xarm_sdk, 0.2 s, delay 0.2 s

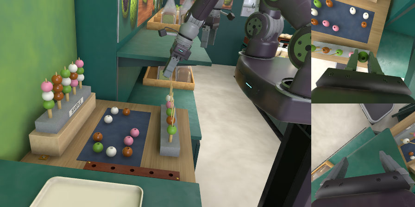R 219 -405 259, 0 0 -100, 43 90 0, 94. L 393 -163 172, 35 2 -94, 6 -100 0, 31. Base. Camera 393 740 450, 3 -91 -42, -99 -8 9
right.set_servo_cartesian([218.6, -404.5, 259.0, 179.9, 0.1, 154.4])
right.set_gripper_position(850)
left.set_servo_cartesian([393.1, -163.0, 172.1, -179.9, -20.5, 3.2])
left.set_gripper_position(276)
base.move(0.0, 0.0, 0.0)

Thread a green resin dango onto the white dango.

right.set_servo_cartesian([218.4, -404.8, 258.9, 179.8, 0.2, 154.4])
left.set_servo_cartesian([373.3, -184.1, 161.3, -179.9, -20.2, 3.0])
left.set_gripper_position(4)
